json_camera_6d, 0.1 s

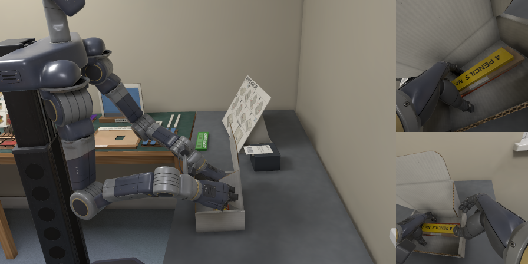R 66 195 1056, 17 37 91, 98 3 -19, 48, tips 15 16 124, 23 79 126, 6 78 125, -10 40 66, -21 39 59. L 74 244 1265, 7 91 40, -100 7 1, 90, tips 14 8 124, 24 -96 126, 5 -99 125, -10 -40 63, -21 -39 57. Base. Camera 749, -5 -92 -40
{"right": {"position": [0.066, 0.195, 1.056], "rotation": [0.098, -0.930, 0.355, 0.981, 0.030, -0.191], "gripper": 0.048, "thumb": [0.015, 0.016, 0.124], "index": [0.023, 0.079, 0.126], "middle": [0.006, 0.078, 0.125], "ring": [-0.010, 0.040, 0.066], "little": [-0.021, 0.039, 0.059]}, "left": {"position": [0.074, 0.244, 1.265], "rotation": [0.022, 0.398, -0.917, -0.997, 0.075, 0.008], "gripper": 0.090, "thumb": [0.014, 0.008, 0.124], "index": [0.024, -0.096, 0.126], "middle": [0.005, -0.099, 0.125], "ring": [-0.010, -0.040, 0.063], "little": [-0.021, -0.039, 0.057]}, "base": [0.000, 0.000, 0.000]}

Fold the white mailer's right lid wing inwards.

{"right": {"position": [0.069, 0.183, 1.086], "rotation": [0.192, -0.924, 0.331, 0.947, 0.085, -0.311], "gripper": 0.046, "thumb": [0.015, 0.016, 0.124], "index": [0.024, 0.075, 0.125], "middle": [0.006, 0.078, 0.125], "ring": [-0.010, 0.040, 0.067], "little": [-0.021, 0.039, 0.059]}, "left": {"position": [0.073, 0.252, 1.270], "rotation": [0.021, 0.399, -0.917, -0.998, 0.068, 0.006], "gripper": 0.075, "thumb": [0.015, 0.002, 0.126], "index": [0.024, -0.097, 0.126], "middle": [0.006, -0.097, 0.126], "ring": [-0.010, -0.040, 0.061], "little": [-0.020, -0.039, 0.055]}, "base": [0.000, 0.000, 0.000]}
